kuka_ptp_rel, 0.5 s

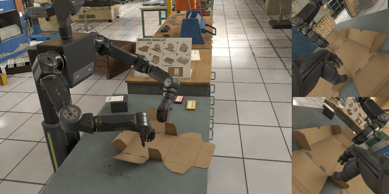R joints 50 32 -62 73 94 -71 -72, 510 -119 98, -4 0 -100, -14 99 1, 30, tips 13 18 104, 18 61 106, 4 60 105, -11 61 102, -23 63 92. L joints 50 33 -62 73 94 -71 -72, 510 122 98, -4 0 -100, 14 99 -1, 29, tips 13 -19 104, 17 -61 105, 3 -60 105, -10 -61 102, -23 -63 92. Torso joints 829. Base. Camera 1020 -1177 900, -38 82 -43, 92 39 -6

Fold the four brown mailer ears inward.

R: PTP_REL {A1 1.72, A2 -2.82, A3 0.49, A4 -6.41, A5 0.27, A6 -0.46, A7 -4.10}
R: GRIP(29.6)
L: PTP_REL {A1 1.87, A2 -3.30, A3 0.56, A4 -7.18, A5 0.45, A6 -0.99, A7 -4.19}
L: GRIP(29.3)
